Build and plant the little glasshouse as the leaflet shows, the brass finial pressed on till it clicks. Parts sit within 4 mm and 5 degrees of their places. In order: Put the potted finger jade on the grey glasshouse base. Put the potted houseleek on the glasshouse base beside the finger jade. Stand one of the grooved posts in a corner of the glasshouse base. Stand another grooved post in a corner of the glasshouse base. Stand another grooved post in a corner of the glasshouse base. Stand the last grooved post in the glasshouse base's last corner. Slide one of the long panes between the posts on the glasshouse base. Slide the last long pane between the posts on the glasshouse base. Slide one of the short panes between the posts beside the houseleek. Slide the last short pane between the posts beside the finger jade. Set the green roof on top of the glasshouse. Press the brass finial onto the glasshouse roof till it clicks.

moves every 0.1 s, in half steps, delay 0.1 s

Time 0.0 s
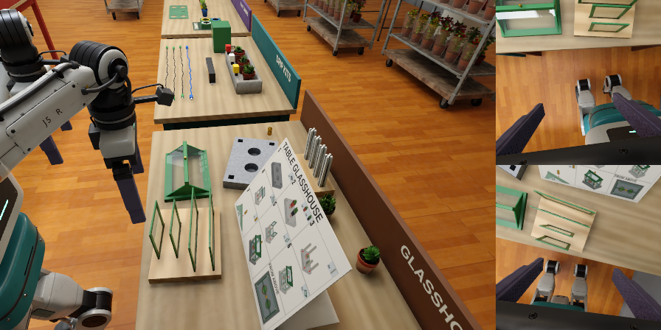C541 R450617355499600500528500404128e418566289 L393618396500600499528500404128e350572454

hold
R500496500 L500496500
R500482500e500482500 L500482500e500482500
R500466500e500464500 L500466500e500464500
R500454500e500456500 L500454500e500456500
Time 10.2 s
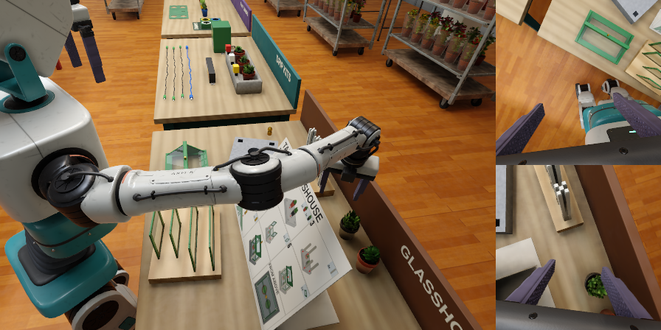C541 R575664402508597523595500468086e509594342 L394596449500600500573499432128e327549476

R537508458500532500500
R532516463502530499500
R523522475500524500500
R515522485500518500500
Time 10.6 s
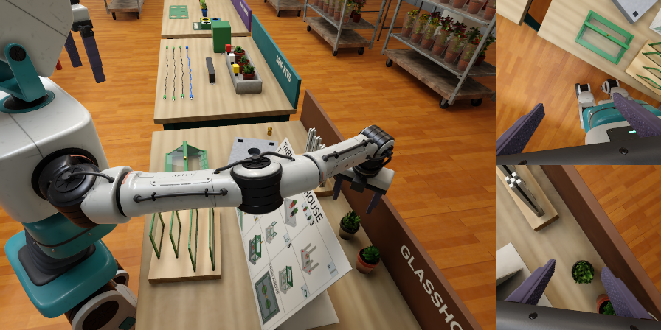C541 R583665394513597521585501447086e510595341 L394596449500600500573499432128e327549476

R507514496500510500500
hold
hold
R498502501
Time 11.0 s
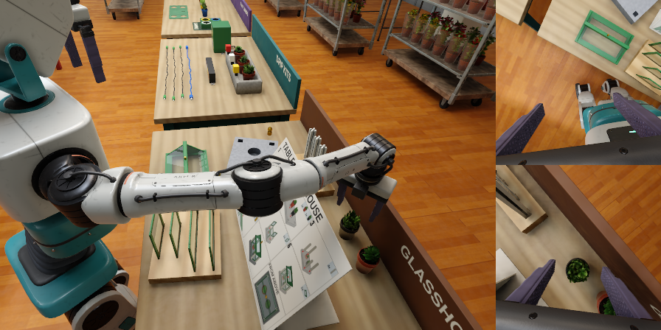C541 R585668392514597520580501439086e510597342 L394596449500600500573500432128e327549476

R500518500499500498500
R502534499e499508498
R502544499e499512503
R500546500
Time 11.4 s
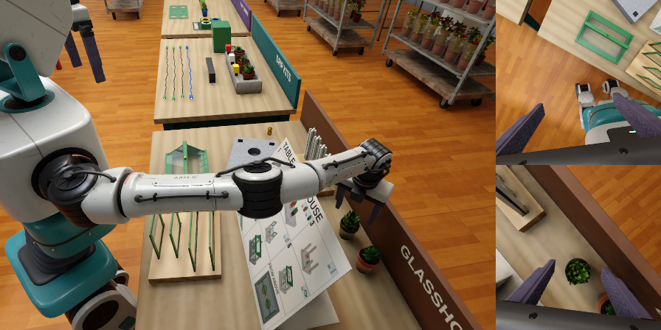C541 R585673392515597520580500439086e510598342 L394596449500600500573500432128e327549476

R500544500
R500540500
R500536500
R500528500
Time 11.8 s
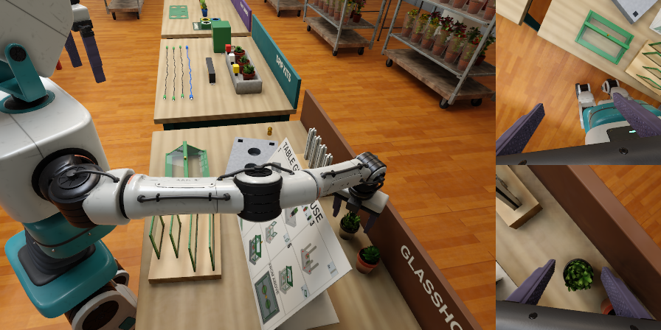C541 R585683392515597520580500439086e510602343 L394596449500600500573499432128e327550476

R500514500
hold
hold
R500500500499500498465
hold
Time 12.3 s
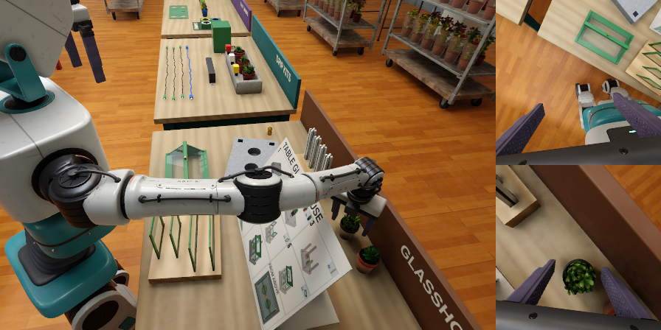C541 R585685392515597520580500439086e510604344 L394596449500600500573500432128e327550476

R500502500500500500500
hold
hold
hold
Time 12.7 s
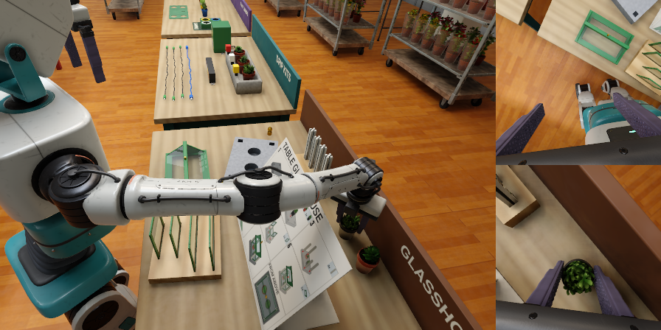C541 R585685392516597520580499439054e510604343 L394596449500600500573500432128e327550476

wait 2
R500484500
R498462501
R497434506
R490416515e495452491
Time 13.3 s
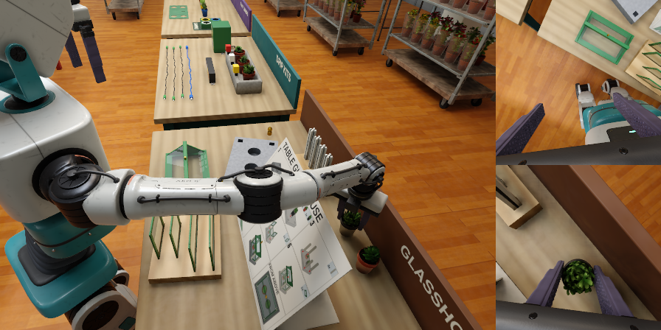C541 R585680392516597519580499439054e510602342 L394596449500600500573500432128e327550476

R478408532
R468410546
R459422560
R451434571
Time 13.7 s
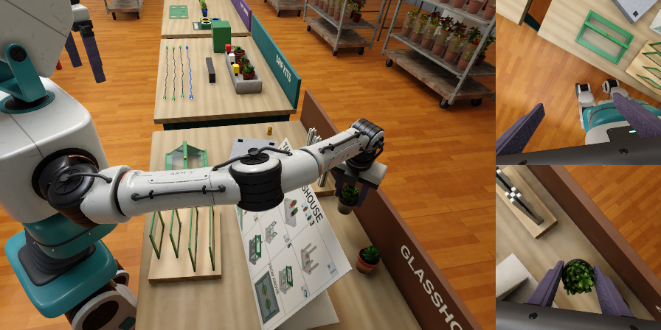C541 R579661399516597519580499439054e509592341 L394596449500600500573500432128e327550476

R446448578
R442458582e492468529
R438466584e490468532
R433472583e491474534
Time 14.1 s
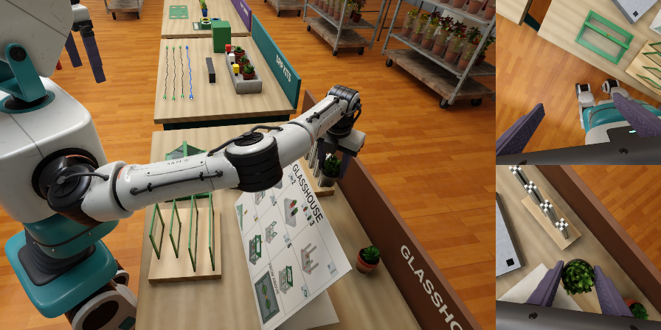C541 R567650416516597519580499439054e508585345 L394596449500600500573500432128e327549476

R429480580501500502500e490478532
R425484577e490480532
R421492573e490482532
R417498570e490484532
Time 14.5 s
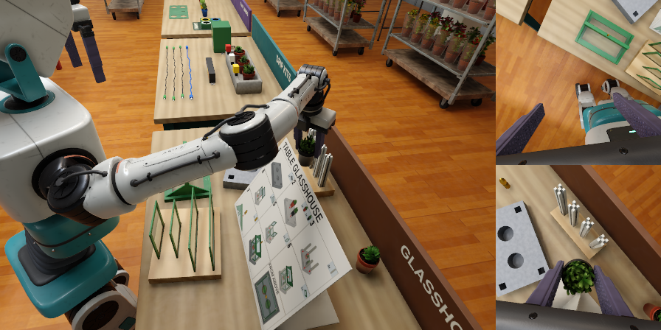C541 R551646433515597519579499439054e505580353 L394596449500600500573500432128e327550476

R415504567e489486531
R412512564e487486536
R412522560e487490536
R413534554e488496538
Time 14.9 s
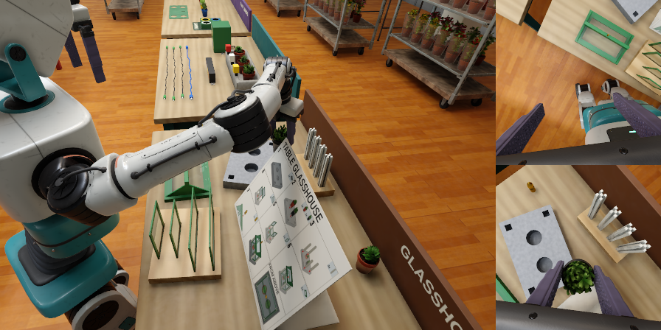C541 R532648447516597519579499439054e502576360 L394596449500600500573500432128e327549476

R421552548e491508539
R434568541e493516538
R453578531e497524533
R472580519e500530527
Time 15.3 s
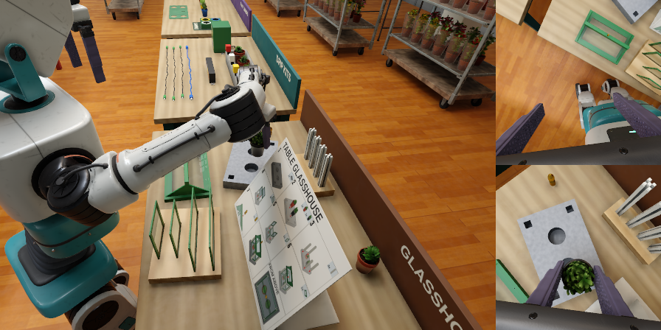C541 R516660456515597519579499439054e500577369 L394596449500600500573500432128e327550476

R484566508e503528514
R493546504e502520508
R498522501e501508502
Re502504499
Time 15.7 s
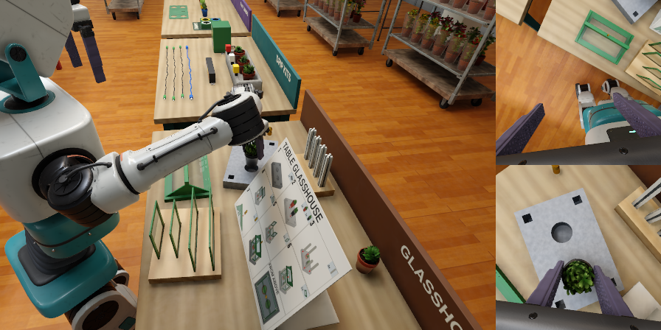C541 R512673458515597519580500439054e500583374 L394596449500600500573500432128e327550476

R502498499
hold
hold
hold
R500506500
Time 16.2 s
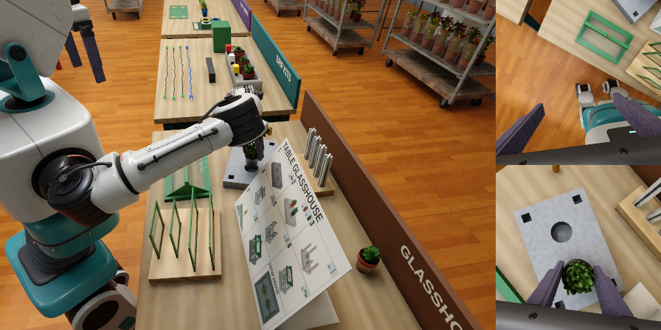C541 R513673458515597519580500439054e500583374 L394596449500600500573500432128e327549476

R499516503502500499500
R499524503
R500526500
R500528500
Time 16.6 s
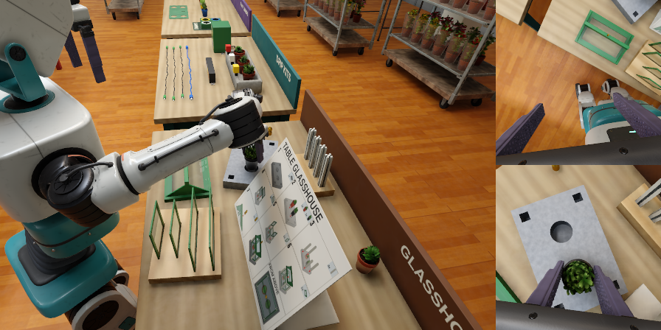C541 R512677459516597520579500439054e500585374 L394596449500600500573500432128e327549476

R500528500
R500528500
R500524500500500500518e504522500
R500514500e505520497
